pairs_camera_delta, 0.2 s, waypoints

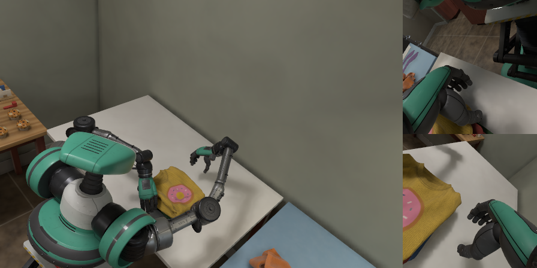R -11 158 1537, -22 79 57, -80 -48 36, 57, tips 15 11 125, 21 83 125, 4 83 125, -12 84 122, -28 86 110. L -253 310 1403, -11 74 67, -25 -67 70, 57, tips 15 -11 125, 21 -83 125, 4 -83 125, -12 -83 121, -28 -86 109. Base. Camera 1197, 18 -77 -61

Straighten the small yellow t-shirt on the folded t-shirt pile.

R: position x=+0 y=+0 z=+0 grip=-1 thumb thumb_x=+0 thumb_y=+0 thumb_z=+0 index index_x=+0 index_y=+0 index_z=+0 ring ring_x=+0 ring_y=+0 ring_z=+0 little little_x=+0 little_y=-1 little_z=+0 | L: position x=-1 y=-4 z=+5 rotation rx=+0.0 ry=-0.1 rz=+0.0 grip=+1 thumb thumb_x=+0 thumb_y=+0 thumb_z=+0 index index_x=+0 index_y=+0 index_z=+0 middle middle_x=+0 middle_y=+0 middle_z=+0 ring ring_x=+0 ring_y=+0 ring_z=+0 little little_x=+0 little_y=+0 little_z=+1 | base forward=+0 left=+0 turn_left=+0.0
